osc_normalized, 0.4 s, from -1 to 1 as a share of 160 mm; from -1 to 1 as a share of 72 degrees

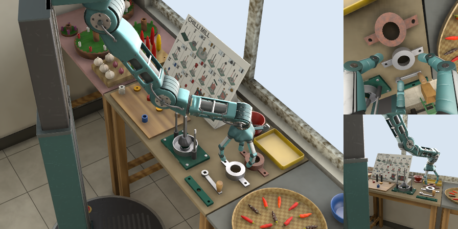R 510 -101 75, -8 -14 -99, -46 -87 16, 89, tips 0 -53 153, 46 26 153, -45 26 152. Base. Camera 38 -1448 1590, 12 72 -68, 99 -17 0

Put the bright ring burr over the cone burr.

[0.001, -0.005, -0.079, 0.000, 0.000, 0.000, -0.21, 0.000, 0.000, 0.000, 0.000, 0.000, 0.000, 0.000, 0.000, 0.000, 0.000, 0.000, 0.000]
